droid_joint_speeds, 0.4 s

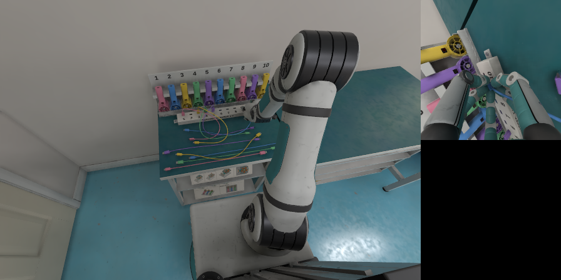R joints 17 30 125 -8 -23 -108, 641 -158 55, 73 -16 -67, -5 96 -29, 14, tips 0 -17 144, 12 -4 142, 8 11 143, -8 11 143, -12 -4 143. Torso joints 622. Base. Head -10 56. Camera 12 174 756, 55 -10 -83, -17 -99 0

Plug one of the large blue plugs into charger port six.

[-0.04, -0.10, -0.28, 0.31, 0.99, -0.42, 1.00, 0.000, 0.007, -0.003, -0.009, 0.002, -0.004, -0.005, -0.007, -0.004, 0.004, -0.004, -0.004, 0.010, 0.002, -0.007, 0.000, 0.000, 0.000, 0.000, 0.00, 0.00]
